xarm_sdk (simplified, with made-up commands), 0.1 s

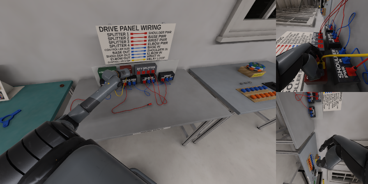R 520 -394 284, 66 -40 -63, 64 75 19, 17, tips 16 23 123, 26 69 125, 6 44 75, -13 40 67. L 651 464 148, 65 45 -62, -70 66 -25, 0, tips 13 -36 106, 25 -58 108, 6 -45 64, -14 -43 57. Base. Head 30 44. Camera 117 39 598, 62 36 -69, 50 -86 0
right.set_servo_cartesian([519.9, -394.1, 283.5, 163.1, 48.9, 126.7])
right.set_gripper_position(147)
right.move_thumb(16.3, 23.5, 123.4)
right.move_index(25.5, 69.0, 125.2)
right.move_middle(5.6, 44.0, 74.8)
right.move_ring(-13.1, 40.1, 66.7)
left.set_servo_cartesian([651.4, 463.7, 148.0, -157.8, 48.2, -116.4])
left.set_gripper_position(0)
left.move_thumb(12.5, -35.6, 106.2)
left.move_index(24.9, -57.7, 108.3)
left.move_middle(5.6, -44.9, 63.5)
left.move_ring(-13.5, -42.7, 57.1)
base.move(0.0, 0.0, 0.0)
head.move(30.2, 44.0)

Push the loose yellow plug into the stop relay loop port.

right.set_servo_cartesian([523.0, -392.1, 282.7, 163.4, 48.9, 127.0])
right.set_gripper_position(148)
right.move_thumb(16.5, 23.6, 123.4)
right.move_index(25.6, 68.9, 125.2)
right.move_ring(-13.2, 40.1, 66.8)
left.set_servo_cartesian([660.5, 472.4, 148.0, -157.6, 48.5, -116.2])
left.set_gripper_position(2)
left.move_thumb(22.9, -64.0, 87.9)
left.move_index(23.0, -32.7, 87.2)
left.move_middle(5.6, -44.8, 63.2)
left.move_ring(-13.5, -42.8, 56.5)
base.move(0.2, 0.0, 0.0)
head.move(30.0, 44.0)
